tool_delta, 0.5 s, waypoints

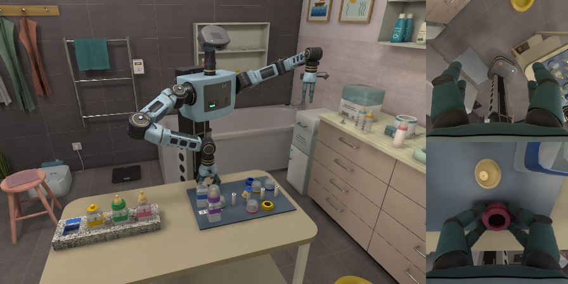R -25 733 1060, 0 100 0, -96 0 -26, 35, tips 18 -26 132, 19 25 132, -19 26 131, -19 -25 132. L 505 388 1404, 0 100 0, -30 0 -95, 112, tips 19 66 131, 19 -66 131, -19 -66 131, -19 66 131. Base. Camera 757, 0 42 91, 100 0 0

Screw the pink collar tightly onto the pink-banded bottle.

R501501488500500500483t500509497i500486496m500485496r500515495 L500501500 B500500500
